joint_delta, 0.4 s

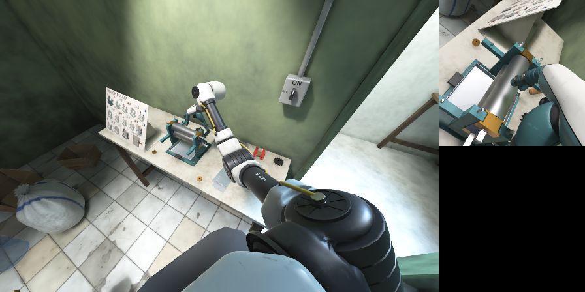R joints 46 15 77 32 -93 -28, 615 -284 235, -3 0 -100, 85 52 -2, 96, tips 15 -12 123, 23 104 125, 7 106 126, -10 40 68, -22 39 61. Torso joints 448. Base. Head -34 47. Camera 59 -49 720, 56 -38 -73, -56 -83 0

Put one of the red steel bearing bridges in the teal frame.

R386595641602503533474t500520502i500483501m500482500r500500499l500500499 B500500500 E501500
